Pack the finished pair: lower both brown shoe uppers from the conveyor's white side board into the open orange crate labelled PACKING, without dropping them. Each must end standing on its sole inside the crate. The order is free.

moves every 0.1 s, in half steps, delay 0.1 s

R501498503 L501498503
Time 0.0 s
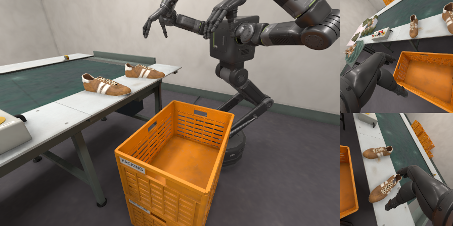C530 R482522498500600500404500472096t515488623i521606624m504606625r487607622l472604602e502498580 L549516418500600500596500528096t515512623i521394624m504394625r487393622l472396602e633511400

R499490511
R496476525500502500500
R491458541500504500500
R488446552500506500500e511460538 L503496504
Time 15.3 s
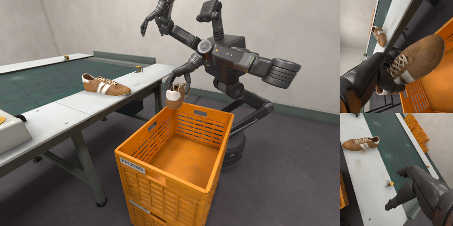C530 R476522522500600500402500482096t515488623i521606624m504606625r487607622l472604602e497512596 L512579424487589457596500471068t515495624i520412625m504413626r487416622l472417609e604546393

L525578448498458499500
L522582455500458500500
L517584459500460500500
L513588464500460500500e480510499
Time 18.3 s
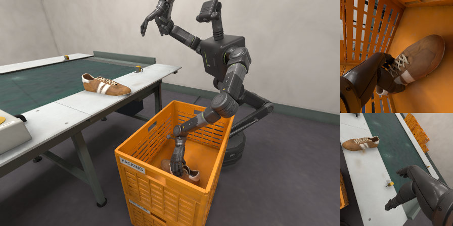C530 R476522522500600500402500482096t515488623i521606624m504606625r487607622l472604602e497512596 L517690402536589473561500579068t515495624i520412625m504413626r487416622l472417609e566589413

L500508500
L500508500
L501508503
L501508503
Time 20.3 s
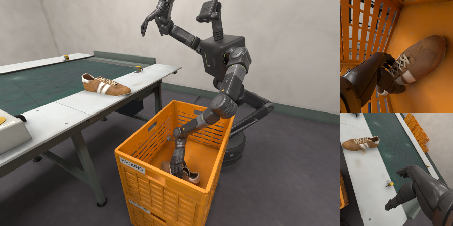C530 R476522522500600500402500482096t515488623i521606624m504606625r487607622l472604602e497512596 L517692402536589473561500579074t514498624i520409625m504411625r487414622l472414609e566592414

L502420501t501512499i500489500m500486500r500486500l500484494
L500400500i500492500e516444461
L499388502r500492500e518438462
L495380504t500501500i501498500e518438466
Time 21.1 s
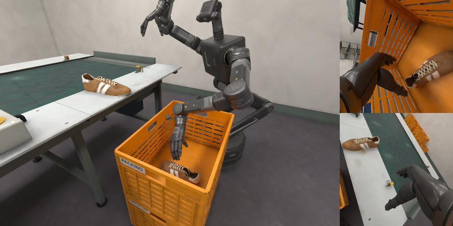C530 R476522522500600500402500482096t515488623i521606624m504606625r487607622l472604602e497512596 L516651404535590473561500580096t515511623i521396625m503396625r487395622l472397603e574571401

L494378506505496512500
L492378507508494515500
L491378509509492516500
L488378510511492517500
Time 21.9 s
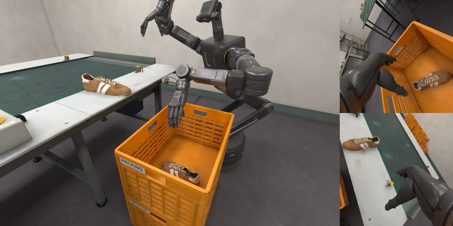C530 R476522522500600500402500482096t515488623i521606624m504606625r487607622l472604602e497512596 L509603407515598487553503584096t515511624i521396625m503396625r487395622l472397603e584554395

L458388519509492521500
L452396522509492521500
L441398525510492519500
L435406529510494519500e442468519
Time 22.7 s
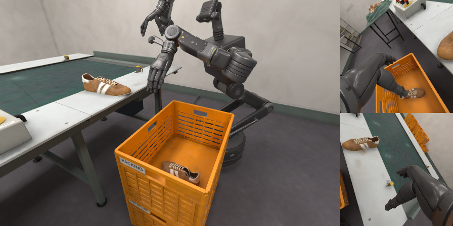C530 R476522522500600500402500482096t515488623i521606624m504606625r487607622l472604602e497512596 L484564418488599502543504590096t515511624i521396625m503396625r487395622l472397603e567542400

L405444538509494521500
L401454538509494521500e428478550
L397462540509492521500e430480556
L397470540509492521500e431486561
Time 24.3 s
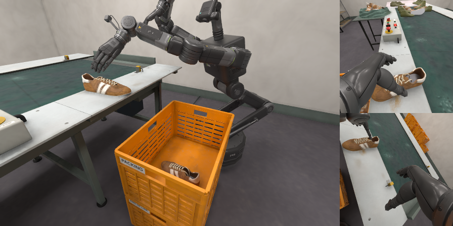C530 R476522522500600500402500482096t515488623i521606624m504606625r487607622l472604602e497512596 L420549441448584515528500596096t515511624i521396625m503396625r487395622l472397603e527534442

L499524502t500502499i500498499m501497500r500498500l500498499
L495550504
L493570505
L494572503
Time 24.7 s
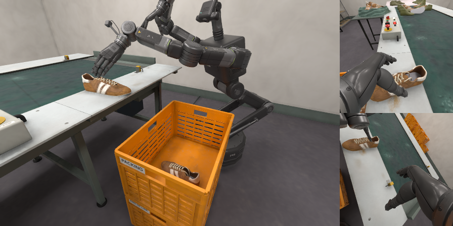C530 R476522522500600500402500482096t515488623i521606624m504606625r487607622l472604602e497512596 L419556441448584515528500596096t515512623i521398625m504394625r487394622l472395602e526537442

L495566504
L498554504
L498540504e498518504
L499530502
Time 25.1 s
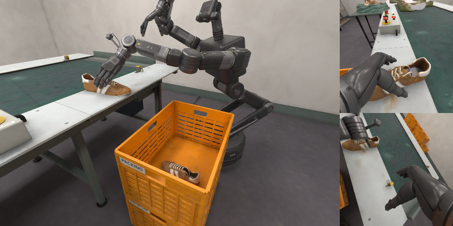C530 R476522522500600500402500482096t515488623i521606624m504606625r487607622l472604602e497512596 L418569442448584515528500596096t515512623i521398625m504393625r487393622l472395602e526545441

L502514501
hold
L502498501
hold
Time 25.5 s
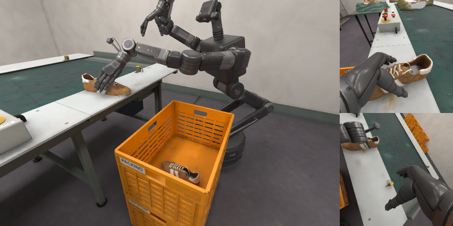C530 R476522522500600500402500482096t515488623i521606624m504606625r487607622l472604602e497512596 L418573442448584515528500596096t515512623i521398625m504393625r487393622l472395602e526546440

hold
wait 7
Lt500498501i500498499m500501500
Lt500489502i500502500m500505500r500505500l500503502
Li500502500
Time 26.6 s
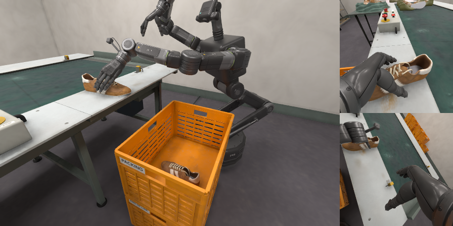C530 R476522522500600500402500482096t515488623i521606624m504606625r487607622l472604602e497512596 L417573442448584515528500596096t515512623i521399626m504394625r487394622l472395602e526546441

Lt500492501i500500499m500505500
Lt500496500m500505500r500504500l500503502
Lt500496500i500496498m500505500r500504500l500504502
Lt500496500i500494498m500505500r500504500
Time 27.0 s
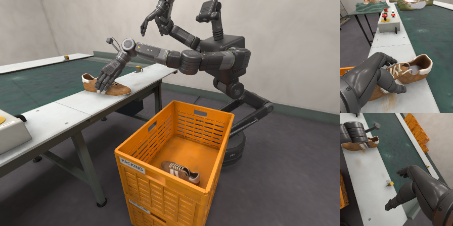C530 R476522522500600500402500482096t515488623i521606624m504606625r487607622l472604602e497512596 L417573442448584515528500596083t515501625i521405627m504401625r487400622l472400605e526546441

Lt500496500i500491498m500505500r500504500
Lt500496500m500505500r500504500l501502501
Lt500496500m500505500r500504500
Lt500496500m500505500r500504500l500502501
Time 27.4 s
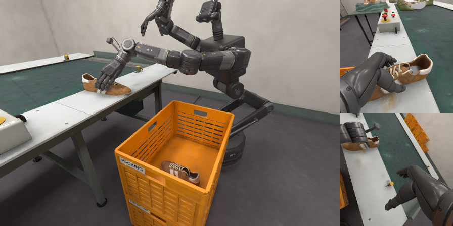C530 R476522522500600500402500482096t515488623i521606624m504606625r487607622l472604602e497512596 L417573442448584515528500596078t515496625i521399626m504407625r487405622l472403606e526546441

Lt500496500m500505500r500504500l500504502
Lt500496500m500505500r500504500
Lt500496500i500501500m500501500r500501500l500502501
Lt500487500i500505502m500502500r500501500
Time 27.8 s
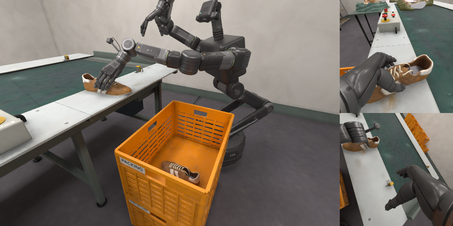C530 R476522522500600500402500482096t515488623i521606624m504606625r487607622l472604602e497512596 L417573442448584515528500596075t515494625i521398625m504411625r487408622l472407608e526546441

Lt501478498i500509502m500505499r500502500
Lt500477498i500508502
L507484499t500479497i500507501m500511499r501504500l500501500
L510462498t499481497i500506500m500514499l500503501
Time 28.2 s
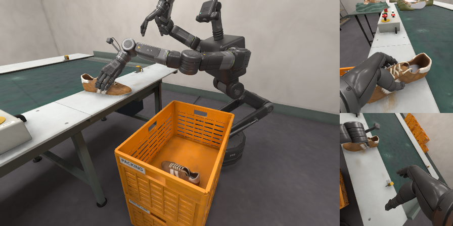C530 R476522522500600500402500482096t515488623i521606624m504606625r487607622l472604602e497512596 L417572442448584515528500596065t517488625i521408628m504408625r487406621l472407608e526546441

L515434497t498482497r501506500
L521416495t498481497i500504500m501516499r501507500
L518430496t498479497l501502501
Li500503500
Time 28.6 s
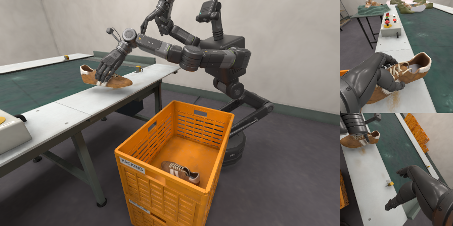C530 R476522522500600500402500482096t515488623i521606624m504606625r487607622l472604602e497512596 L420560441448584515528500596064t517488625i521411628m504409625r487408621l472409609e527541439

L503492499t497478497
hold
L502496501
hold
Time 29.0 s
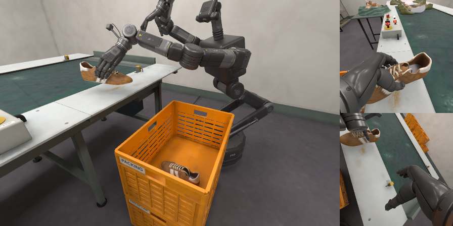C530 R475522522500600500402500482096t515488623i521606624m504606625r487607622l472604602e497512596 L420558441448584515528500596063t516489625i521412627m504409625r487408621l472410609e527540440

hold
hold
L523496499502508501500
L544496498502518501500e533508438
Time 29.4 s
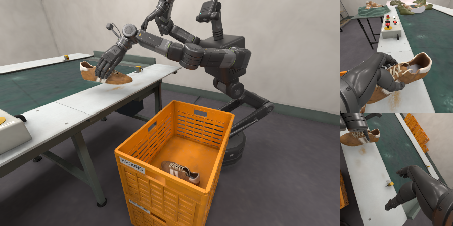C530 R476522522500600500402500482096t515488623i521606624m504606625r487607622l472604602e497512596 L421557442448584515528500596063t516489625i521412627m504410625r487408621l472410609e527539440

L568492495500528500500t497477496l499500500
L582490496500534500500
L590492496500538500500
L593494495500540500500
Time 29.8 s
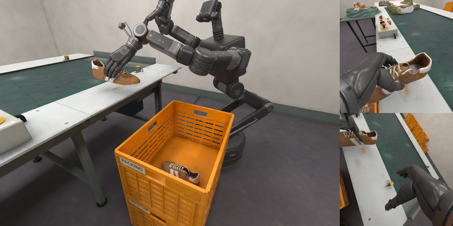C530 R476522522500600500402500481096t515488623i521606624m504606625r487607622l472604602e497512596 L434556441452584525547500588063t516489625i521412627m504410625r487408621l472410609e537542424

L594492498501542498500e580516427
L594494498501542498500e580514434
L594494498500542500500e580516443
L596500499500542500500e581520450
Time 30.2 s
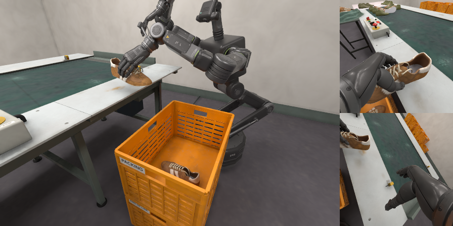C530 R476522522500600500402500482096t515488623i521606624m504606625r487607622l472604602e497512596 L453556441461584538570500572063t516489625i521412627m504410625r487408621l472410609e553546409

L593500500500542500500e582516457
L593506500501544498500e584516461
L591510499501544498500
L591514499500542500500
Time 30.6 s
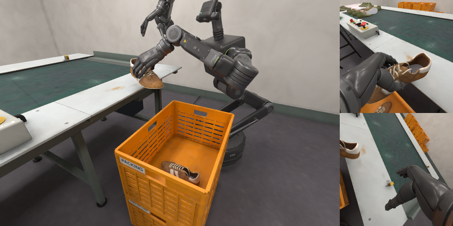C530 R476522522500600500402500482096t515488623i521606624m504606625r487607622l472604602e497512596 L472557441474584547587500549063t516489625i521412627m504410625r487408621l472410609e570549399

L590518500500542500500
L588524501500542500500
L585528502500542500500
L583536501501542498500
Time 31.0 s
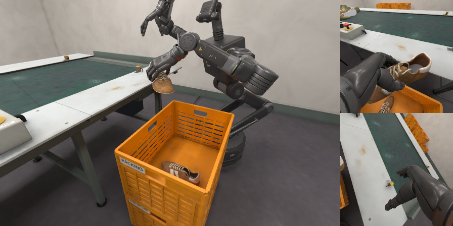C530 R476522522500600500402500482096t515488623i521606624m504606625r487607622l472604602e497512596 L491562441488584553598500521063t516489625i521412627m504410625r487408621l472410609e586552394

L578542503501540498500
L575548504500540500500
L571554503502542501500
L566558503500542500500
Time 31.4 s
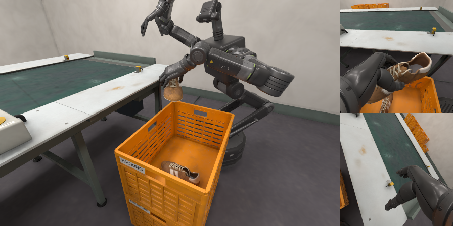C530 R476522522500600500402500482096t515488623i521606624m504606625r487607622l472604602e497512596 L507572441504584554600500493063t516489625i521412627m504410625r487408621l472410609e601554393

L559564504500540500500t496478496m502514498r500506501l500499500
L556570505500542500500
L552576505500542500500
L545578506500540500500r500505500
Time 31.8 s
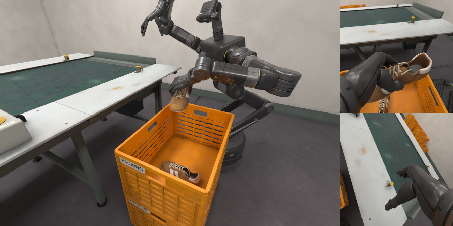C530 R476522522500600500402500482096t515488623i521606624m504606625r487607622l472604602e497512596 L520586442519584551593500465064t514489624i521412627m505410625r487408622l472409609e608554394

L539580507500540500500
L535582507500542500500e475522500
L528584506497542501500t499477497e468526501
L524586506497540501500e462532503
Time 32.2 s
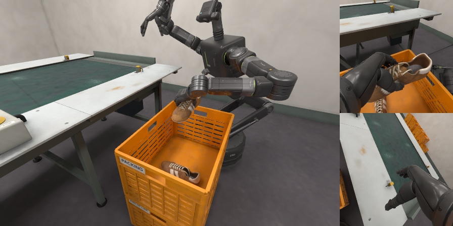C530 R476522522500600500402500482096t515488623i521606624m504606625r487607622l472604602e497512596 L528603442533584544580501439064t514489624i521412627m505410625r487407622l472409608e607558394

L520588509500540500500e457542504
L518588509500542500500e451546508
L511588508499542502500
L510590507499540502500t500477497l500501500
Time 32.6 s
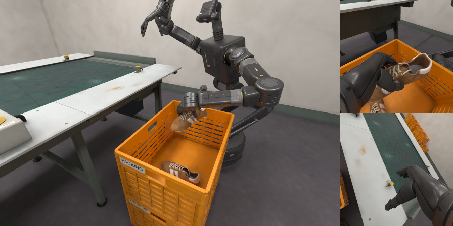C530 R476522522500600500402500482096t515488623i521606624m504606625r487607622l472604602e497512596 L532622443544584532559501419064t514489624i521412627m505410625r487407622l472409608e599565395

L507592508499540502500
L507594508498540499500
L504600509498538499500
L504608509499534502500e441552534
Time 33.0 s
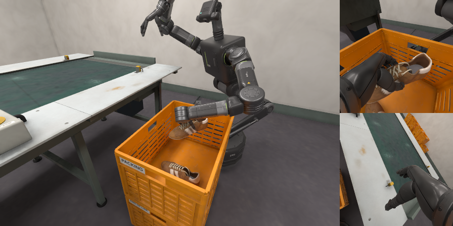C530 R476522522500600500402500482096t515488623i521606624m504606625r487607622l472604602e497512596 L534641444551584519534501406063t515489625i521412627m505410625r487408622l472409608e587576399

L504612509499528502500
L505612507499520502500
L506614506
L503612504499504502500
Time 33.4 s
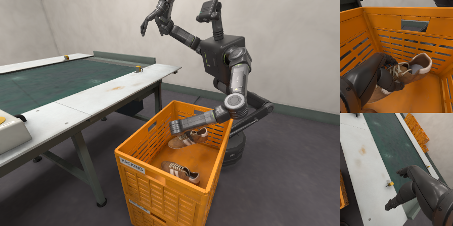C530 R476522522500600500402500482096t515488623i521606624m504606625r487607622l472604602e497512596 L535665445554584510517501401063t515489625i521412627m505410625r487408622l472409608e577588407

L501600503
L501586503t500477496i499502500m500514498
L502568501
L500550500e471522537
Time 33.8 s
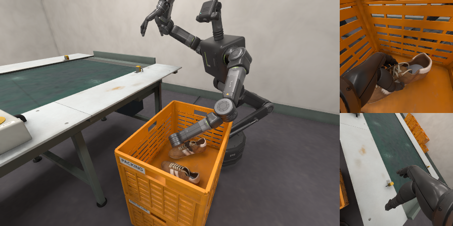C530 R476522522500600500402500482096t515488623i521606624m504606625r487607622l472604602e497512596 L535685445554584510516501401063t515489625i521412627m504410625r487408622l472409608e571599417

L500532500l501502501
L499518502
hold
hold
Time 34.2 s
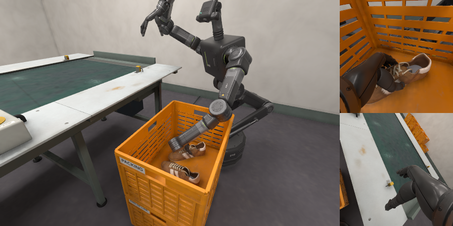C530 R476522522500600500402500482096t515488623i521606624m504606625r487607622l472604602e497512596 L535692446553584509516501401063t516489624i520412627m504410625r487408622l473409609e567603423

hold
Li500502500r500506500l499501500
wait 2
Lt498488499i500501500m501507500r500502500l499500500
Lt500499500i500499500m500499500r500499500l500499500
L501496498t500501500l500498499
L501492498t500501500i500498500m500498500r500498500l500497499
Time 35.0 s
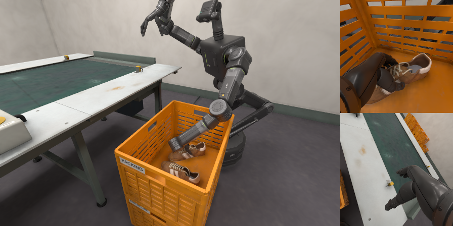C530 R476522522500600500402500482096t515488623i521606624m504606625r487607622l472604602e497512596 L535692446553584509516501401065t517490624i520412627m504409625r487408621l473410609e567603423

L502480501t500501500i500497501m500498500r500497500
L502462501t500502500i500498501m500497500r500497500l500498499
L502440501t499509500i500492499m500495500r500495500l500496498
L500420500t499511500i500491498m500497500r500497500
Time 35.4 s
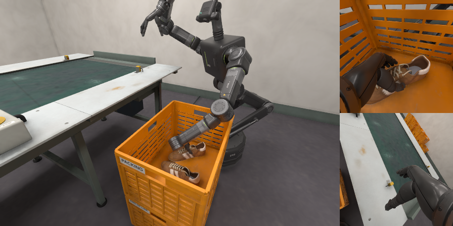C530 R476522522500600500402500482096t515488623i521606624m504606625r487607622l472604602e497512596 L535688445553584509516501401070t517492624i520408628m504407625r487405621l473407608e569601420

L499400502t499508500m500499500r501500500l499495498
L499388502i500497499m500501500e527444449
L502386501i500501500r500502500e524442454
L503384499i501502500
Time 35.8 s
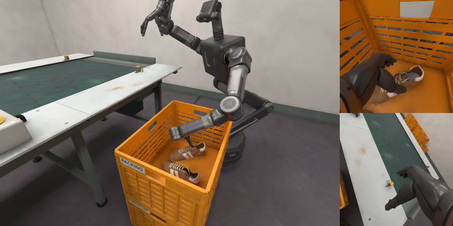C530 R476522522500600500402500482096t515488623i521606624m504606625r487607622l472604602e497512596 L535670445553584509516500401085t515502625i520400626m504404625r488403621l473406607e575591409

L502384501i501503499
L500382500i500503499
L502386501
L502384501i500501500e511452479
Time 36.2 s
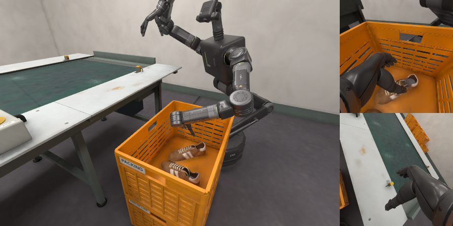C530 R476522522500600500402500482096t515488623i521606624m504606625r487607622l472604602e497512596 L535647445553584509516501401083t515502625i521404625m504404625r487404621l473405607e580581402

L502384501
L500384500
L500392500
L499404502
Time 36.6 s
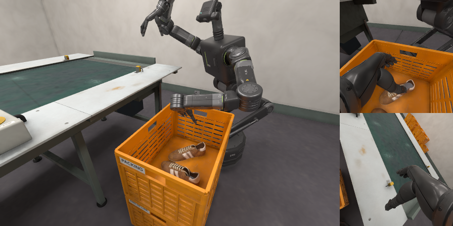C530 R476522522500600500402500482096t515488623i521606624m504606625r487607622l472604602e497512596 L535623445553584509516501401083t515502625i521405625m504404625r487404621l473405607e584572398

L501422503
L502436501
L502462501
hold
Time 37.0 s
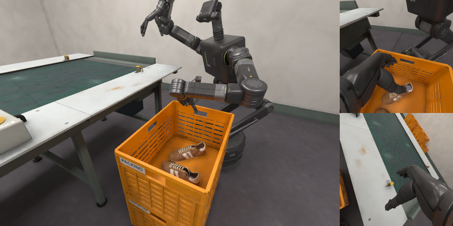C530 R476522522500600500402500482096t515488623i521606624m504606625r487607622l472604602e497512596 L535607445553584509516501401083t515502625i521405625m504404625r487404621l473405607e584567397

hold
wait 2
L501498503
L500498504
hold
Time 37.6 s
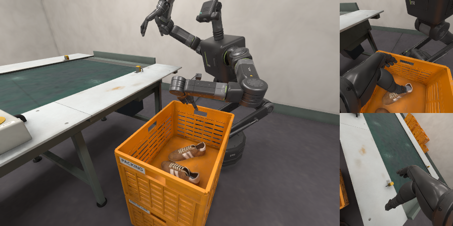C530 R476522522500600500402500482096t515488623i521606624m504606625r487607622l472604602e497512596 L535605445553584509516501401083t515502625i521405625m504404625r487404621l473405607e584566397

hold
hold
hold
hold
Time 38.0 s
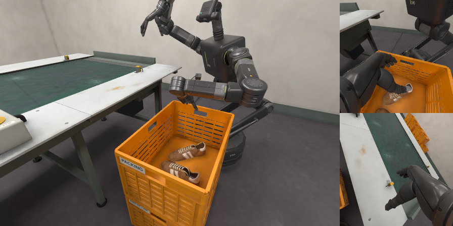C530 R476522522500600500402500482096t515488623i521606624m504606625r487607622l472604602e497512596 L535605445553584509516501401083t515502625i521405625m504404625r487404621l473405607e584567397

hold
hold
hold
hold
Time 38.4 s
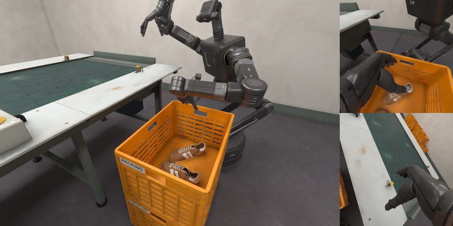C530 R476522522500600500402500482096t515488623i521606624m504606625r487607622l472604602e497512596 L535605445553584509516501401083t515502625i521405625m504404625r487404621l473405607e584567397

done
